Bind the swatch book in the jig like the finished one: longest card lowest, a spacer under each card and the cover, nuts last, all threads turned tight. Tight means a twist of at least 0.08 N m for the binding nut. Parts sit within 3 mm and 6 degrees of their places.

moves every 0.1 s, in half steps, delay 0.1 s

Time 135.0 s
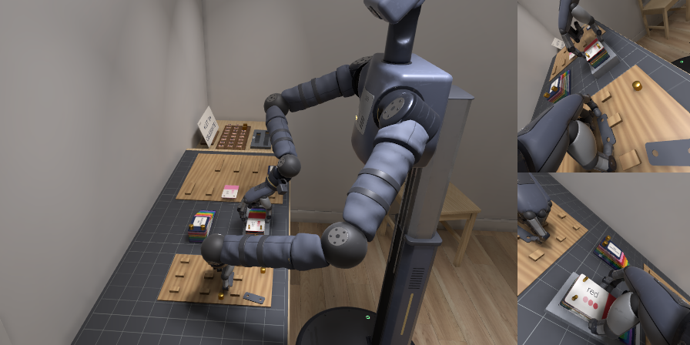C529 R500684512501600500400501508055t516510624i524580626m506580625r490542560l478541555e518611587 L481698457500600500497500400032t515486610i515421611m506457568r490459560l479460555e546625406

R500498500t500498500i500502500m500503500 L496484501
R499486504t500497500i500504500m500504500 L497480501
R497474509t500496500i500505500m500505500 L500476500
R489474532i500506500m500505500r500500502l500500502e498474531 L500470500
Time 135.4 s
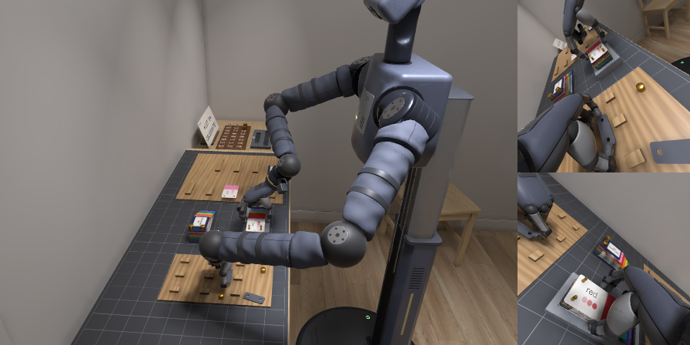C529 R499683512501600500400501508059t516508624i524582626m506583625r490542560l478541555e518610588 L480695457500600500497500400032t515486610i515421611m506457568r490459560l479460555e545624405

R479480556m500504500r500499504l501498503e504468552 L500470500
R473492575r500499505e513472570 L499482502
R468500588r500499503l501499503e521474577
R465502592t500501500r500500502e526474578
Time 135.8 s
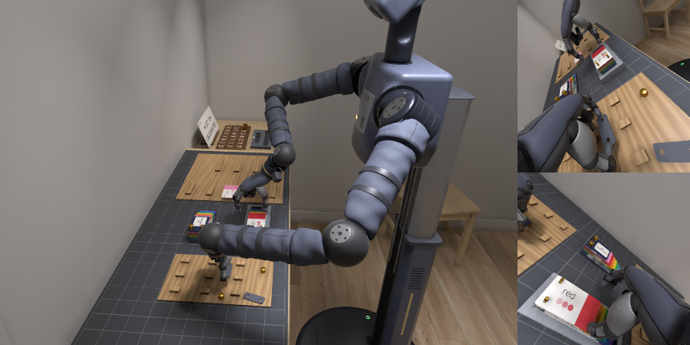C529 R495679523501600500400501508068t516505624i524588626m506588625r490541563l479539557e519605598 L480689457500600500497500400032t515486610i515421611m506457568r490459560l479460555e546622403

R465504592e532476574 Lt501497499m500499499
R466506590r500500501e535476571
R466506590e536476563
R468506590e537478559 L502500501
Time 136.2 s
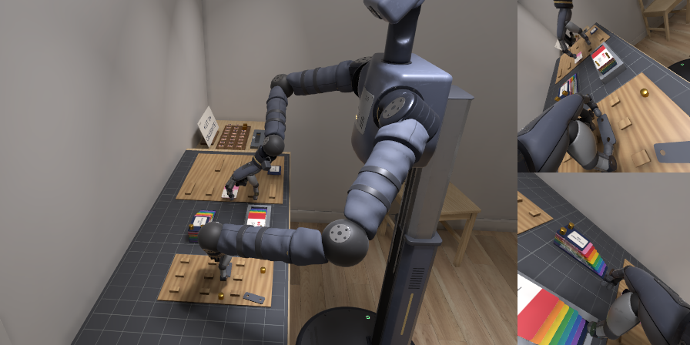C529 R487679543501600500400501507067t516506624i524588626m506588625r490540565l479539559e526599615 L480689457500600500497500400033t516486610i515421611m506456567r490459560l479460555e545622403

R465506592e537480553
R465512592e537484546
R469518587e532488536
R473522575e525494525
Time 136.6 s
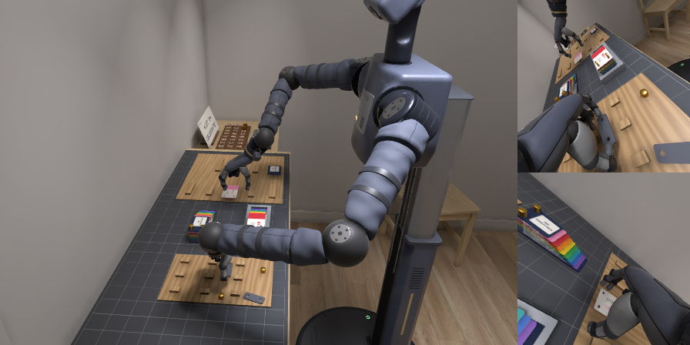C529 R480681563501600500400501507067t516506624i524588626m506588625r490540566l479539559e534595627 L480689457500600500497500400033t516486610i515421611m506456567r490459560l479460555e546622403

R476524559e518500516
R483524543e511502510
R490518530
R495508515
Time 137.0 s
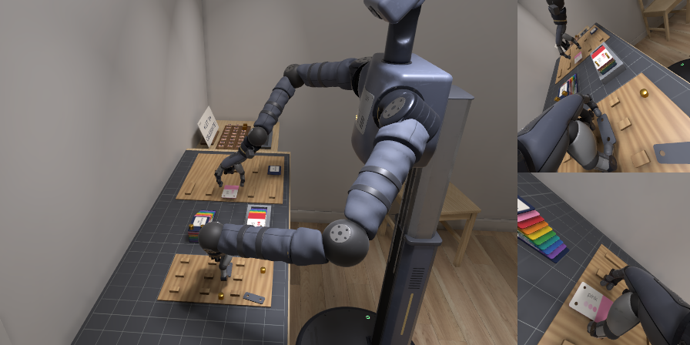C529 R475687577501600500400501507067t516506624i524588626m506588625r490540566l479539559e538594631 L480689457500600500497500400033t516486610i515421611m506456567r490459560l479460555e546622403

hold
hold
hold
hold
R501510498 L502494507
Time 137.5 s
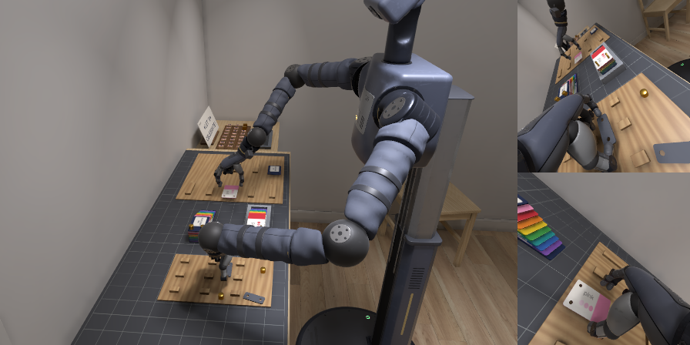C529 R474688579501600500400501508067t516506624i524588626m506588625r490540566l479539559e539594631 L480689457500600500497500400033t516486610i515421611m506456567r490459560l479460555e546622403

R501520496501500503500 L506488515500498500500
R501524496 L511480523500488500500
R501522498 L516476528500474500500
R500518500 L518470535500456500500
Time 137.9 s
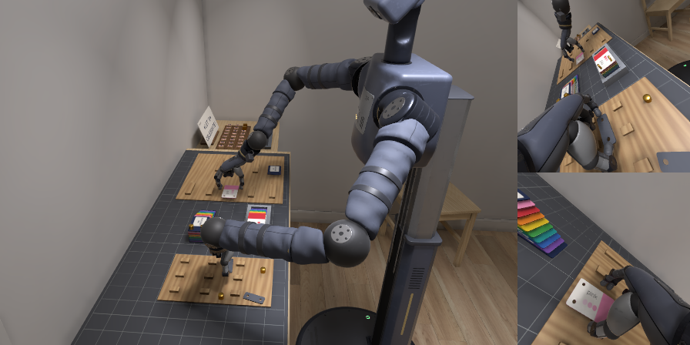C529 R474691578500600500400500507067t516506624i524588626m506588625r490540566l479539559e538597630 L481687460500600500501500400033t516486610i515421611m506456567r490459560l479460555e547622402

R500512500 L520466541500444500500
R500508500 L523470546500438500500
R500502500 L524476548500436500500
L525484553501438498500
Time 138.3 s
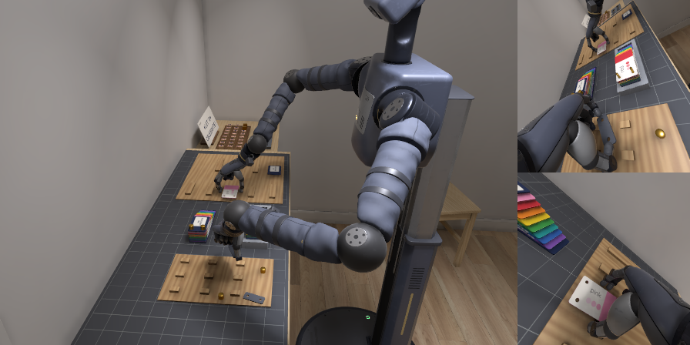C529 R474694578500600500400500508067t516506624i524588626m506588625r490540566l479539559e538599629 L485680469500600499539499408033t516486610i515421611m506456567r490459560l479460555e553620397

L524490554501438498500
L524494554500436500500
L523496552499436502500
L523500552499436502500
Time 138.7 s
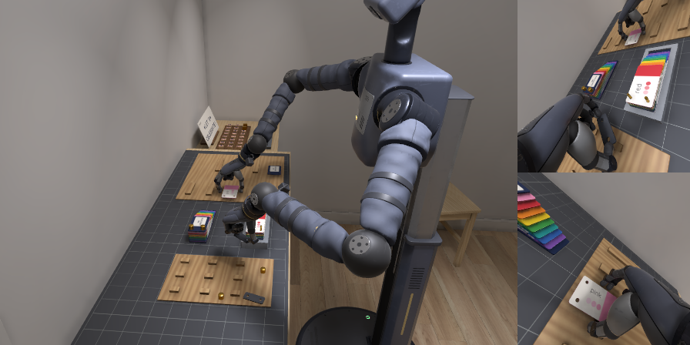C529 R474694578500600500400499508067t516506624i524588626m506588625r490540566l479539559e538599629 L491678480501600500577499436033t516486610i515421611m506456567r490459560l479460555e556627400

L523500552500436500500
L523502552500440500500t499497500
L522506547498450499500
L519510538498470499500
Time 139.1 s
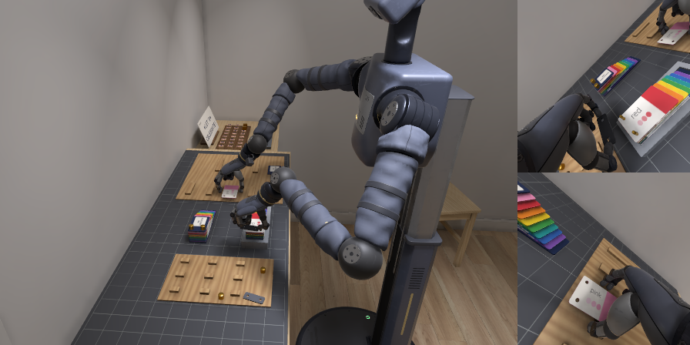C529 R474694578499600500400499508067t516506624i524588626m506588625r490540566l479539559e538599629 L496677492500600501597500478033t516486610i515421611m506456567r490459560l479460555e558642416

L513510530
L509510518
L506506508
L503502505
